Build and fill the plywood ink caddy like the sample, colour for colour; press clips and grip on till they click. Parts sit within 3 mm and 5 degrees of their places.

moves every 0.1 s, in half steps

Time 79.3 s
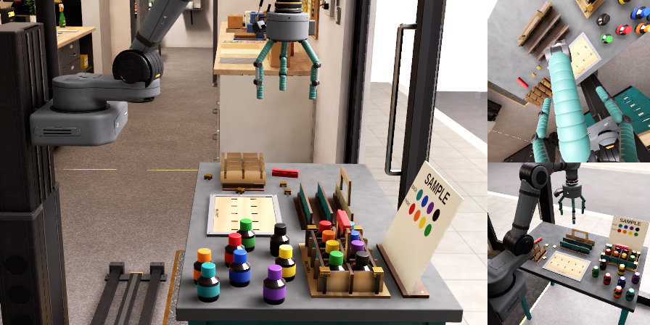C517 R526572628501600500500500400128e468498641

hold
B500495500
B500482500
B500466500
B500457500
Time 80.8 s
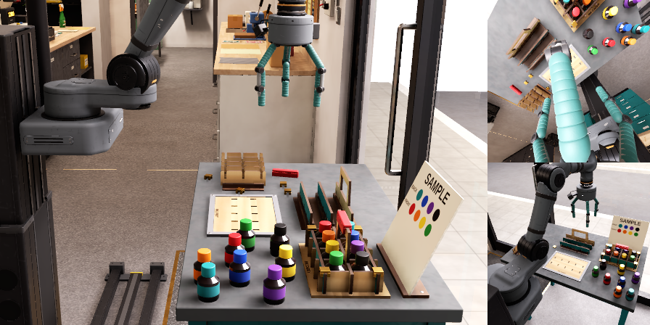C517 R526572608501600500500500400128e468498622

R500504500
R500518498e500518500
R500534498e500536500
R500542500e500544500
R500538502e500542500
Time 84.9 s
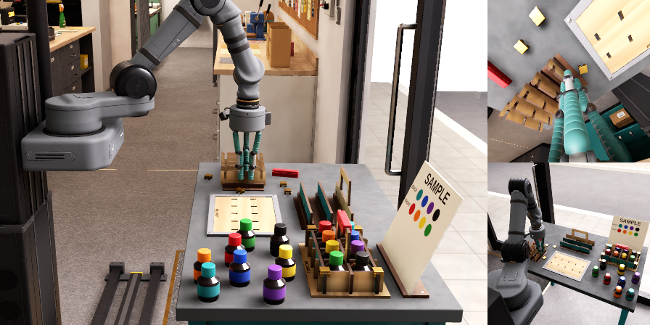C517 R505641681500600500500500400014e475517669

hold
hold
hold
hold
hold
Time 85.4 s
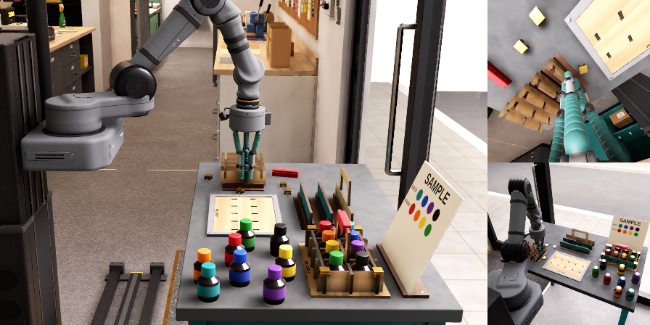C517 R505641681500600500500500400011e475517670

R500474498
R501452490
R498454456
R498470418
R501488394
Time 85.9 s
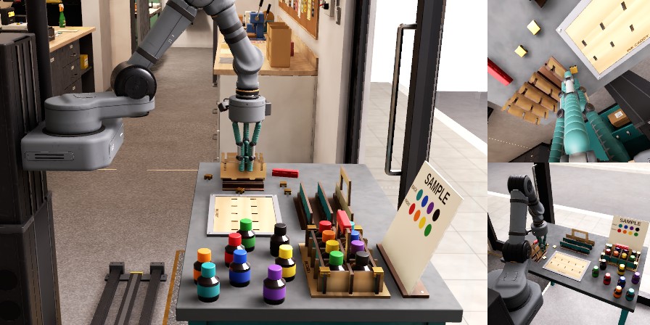C517 R504632672500600500500500400011e471511662

R502502386
R500508386
R500508386
R498508386
R500508384
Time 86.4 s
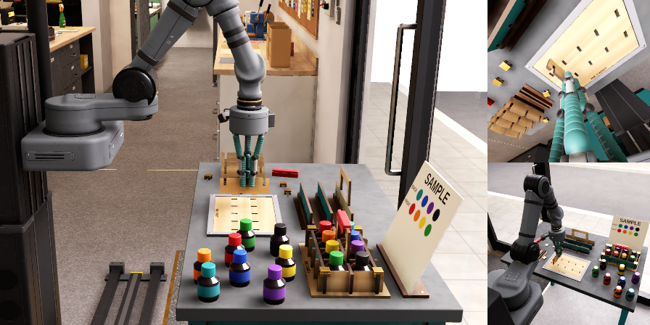C517 R505633641500600500500500400011e473510641

R500508386500500500500
R500508386
R500508388
R499508394
R500512418
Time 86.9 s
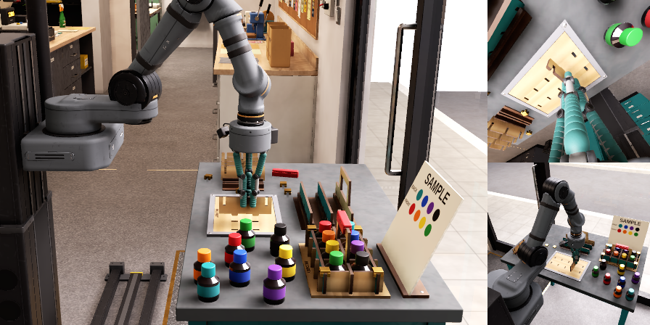C517 R505636610500600501500501400011e475512619

R501516444
R501514472
R500510492
hold
hold
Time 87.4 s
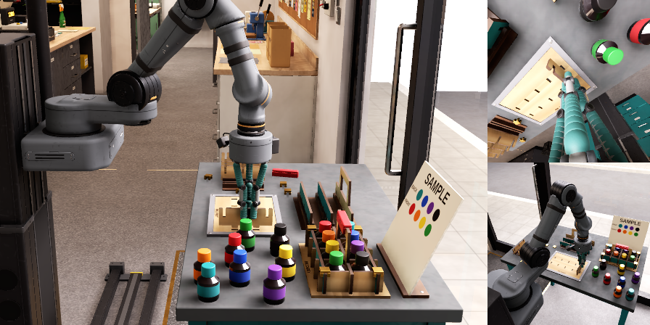C517 R505639603500600500500500400011e477515613

R500500500
hold
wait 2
R500504498
R500508496
R500510496
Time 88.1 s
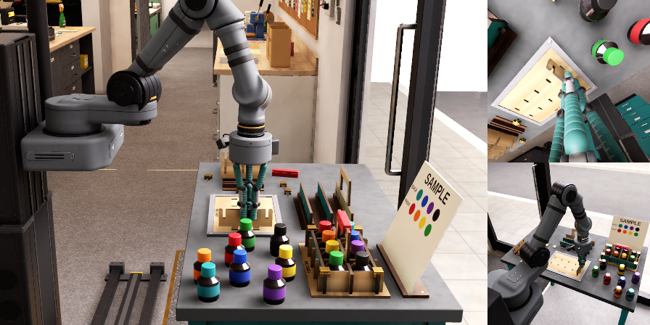C517 R505640602500600500500500400011e477515613

R500510498
R500510500
R500508502
hold
R500502500
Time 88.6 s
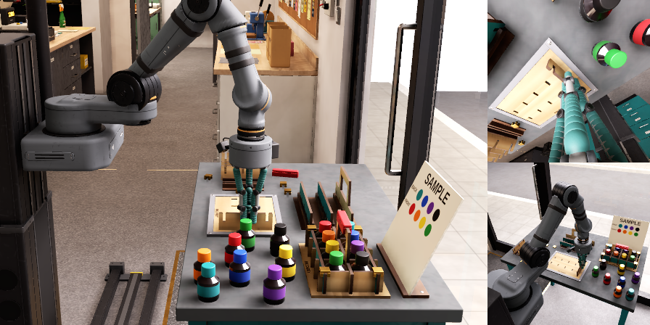C517 R505642602500600500500500400011e479516613

hold
hold
R500502500498500500513
hold
hold
hold
